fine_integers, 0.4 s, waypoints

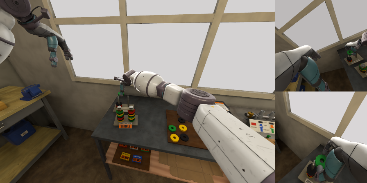R 915 236 180, -7 28 -96, 97 23 0, 29, tips 25 25 136, 24 92 137, 9 56 79. L 669 460 531, 0 0 -100, -99 -17 0, 119, tips 22 14 152, 30 -130 154, 6 -130 154. Base. Camera 172 8 661, 85 9 -52, 10 -99 0
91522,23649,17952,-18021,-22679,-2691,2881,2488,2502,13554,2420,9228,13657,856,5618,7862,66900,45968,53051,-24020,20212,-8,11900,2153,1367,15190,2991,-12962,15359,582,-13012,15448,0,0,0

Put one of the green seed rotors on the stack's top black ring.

90804,26541,16618,-18108,-22673,-2745,1349,2549,3475,13189,2520,8328,13457,858,5638,7833,66875,46102,53018,-24026,20216,-23,11900,2153,1367,15190,2992,-12962,15359,582,-13011,15448,-14,7,1
